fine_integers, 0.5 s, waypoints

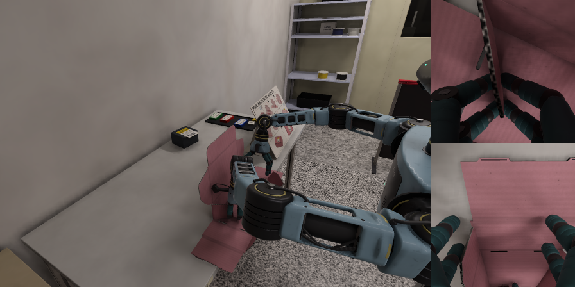R 580 -187 860, -3 34 -94, -100 -9 0, 94, tips 19 -55 131, 19 55 132, -19 55 131, -19 -55 131. L 537 96 840, 11 5 -99, 47 -88 0, 0, tips 19 2 128, 19 -10 128, -19 -6 130, -19 4 130. Base. Camera 201 662 1501, 51 -72 -48, -83 -56 -5
58027,-18721,85977,-21259,19448,3721,9406,1881,-5531,13113,1857,5496,13155,-1857,5480,13132,-1857,-5514,13121,53693,9600,83952,-30187,-7486,-1856,0,1871,249,12799,1857,-1029,12848,-1857,-594,13014,-1857,355,13008,0,0,0

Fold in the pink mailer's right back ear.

54241,-12446,85818,-21249,19447,3697,10453,1881,-6074,13113,1857,6050,13155,-1857,6036,13132,-1857,-6124,13090,53888,9577,82493,-30189,-7527,-1786,0,1855,-1226,11938,1857,1464,11418,-1857,2467,11003,-1857,-2574,10927,-2,0,3
